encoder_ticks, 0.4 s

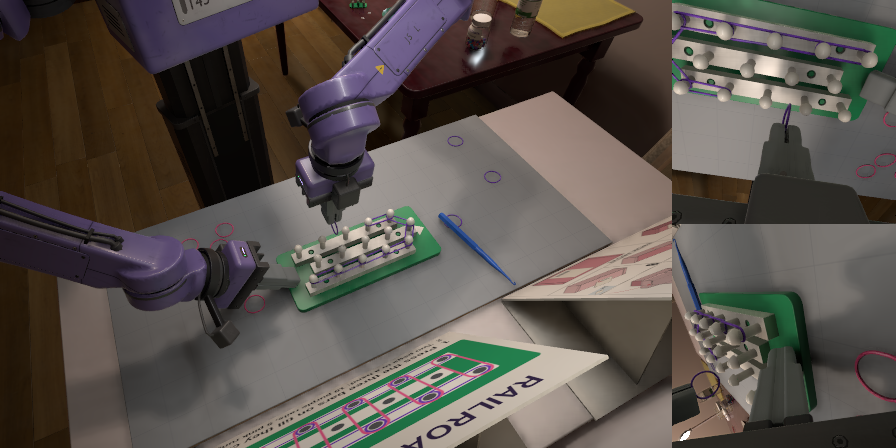R joints 72 68 70 108 -38 -27 -165, 444 -158 32, 20 76 -62, -15 -60 -78, 0. L joints 88 6 78 83 -54 -98 91, 430 -59 104, -14 3 -99, -25 -97 1, 2. Torso joints 822. Base. Camera 760 -313 612, -48 38 -79, 64 77 -1
2871,2817,2843,3281,1613,1739,174,0,3046,2116,2939,2992,1439,937,3089,2,822,0,0,2048

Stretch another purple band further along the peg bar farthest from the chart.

2869,2805,2834,3270,1603,1744,180,0,3022,2119,2922,2980,1409,964,3064,3,821,0,0,2048
